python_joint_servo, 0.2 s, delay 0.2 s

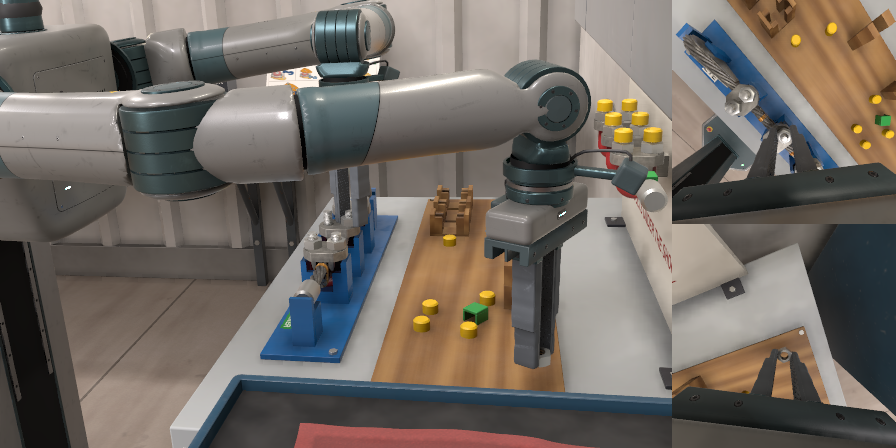R joints 93 22 -90 44 -89 92 -132, 808 -270 53, 0 0 -100, -43 -90 0, 23. L joints 96 21 -87 108 -83 93 -32, 537 31 90, 0 0 -100, 88 -47 0, 23. Torso joints 613. Camera 818 -1006 447, -27 91 -33, 96 26 -6
right.servo_j([1.619, 0.380, -1.572, 0.772, -1.553, 1.614, -2.306])
right.gripper.move(0.023)
left.servo_j([1.684, 0.372, -1.520, 1.877, -1.449, 1.626, -0.555])
left.gripper.move(0.023)
torso.move(0.613)

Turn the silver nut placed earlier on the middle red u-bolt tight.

right.servo_j([1.622, 0.381, -1.571, 0.774, -1.552, 1.616, -2.305])
right.gripper.move(0.001)
left.servo_j([1.665, 0.366, -1.492, 1.870, -1.459, 1.650, -1.406])
left.gripper.move(0.000)
torso.move(0.612)
